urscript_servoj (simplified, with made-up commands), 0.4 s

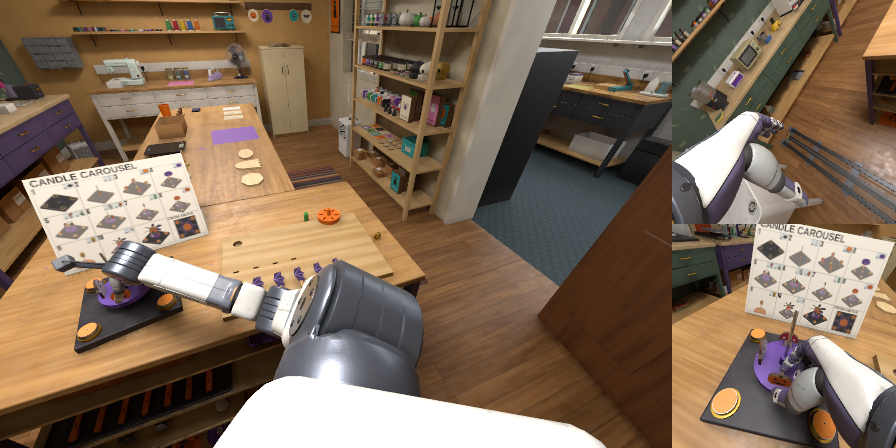R joints 27 29 -5 86 9 -70 68, 674 -421 85, 40 24 -88, 55 -84 2, 15, tips 15 26 124, 16 68 125, 7 44 68, -10 41 61, -22 40 55. L joints 58 55 -31 112 58 -96 35, 555 313 301, 0 0 -100, -100 0 0, 96, tips 15 12 123, 21 -106 124, 4 -106 125, -13 -107 122, -28 -104 102. Torso joints 765. Base. Head -81 37. Camera 64 -86 631, 13 -78 -61, -99 -16 0
right: servoj([0.4691, 0.5107, -0.0823, 1.4985, 0.1610, -1.2157, 1.1879])
right: rq_move(216)
right: set_thumb([0.015, 0.026, 0.124])
right: set_index([0.016, 0.068, 0.125])
right: set_middle([0.007, 0.044, 0.068])
right: set_ring([-0.010, 0.041, 0.061])
right: set_little([-0.022, 0.040, 0.055])
left: servoj([1.0129, 0.9677, -0.5433, 1.9490, 1.0137, -1.6827, 0.6193])
left: rq_move(0)
left: set_thumb([0.015, 0.012, 0.123])
left: set_index([0.021, -0.106, 0.124])
left: set_middle([0.004, -0.106, 0.125])
left: set_ring([-0.013, -0.107, 0.122])
left: set_little([-0.028, -0.104, 0.102])
set_torso([0.765])
set_base([0.000, 0.000, 0.0000])
set_head([-1.4080, 0.6514])

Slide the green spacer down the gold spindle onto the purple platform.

right: servoj([0.4746, 0.5244, -0.0707, 1.5327, 0.1769, -1.2549, 1.1792])
right: rq_move(215)
right: set_thumb([0.015, 0.025, 0.124])
right: set_index([0.015, 0.067, 0.125])
right: set_middle([0.007, 0.043, 0.074])
right: set_ring([-0.010, 0.040, 0.066])
right: set_little([-0.021, 0.039, 0.058])
left: servoj([1.0123, 0.9687, -0.5426, 1.9502, 1.0143, -1.6826, 0.6198])
set_head([-1.4059, 0.6516])
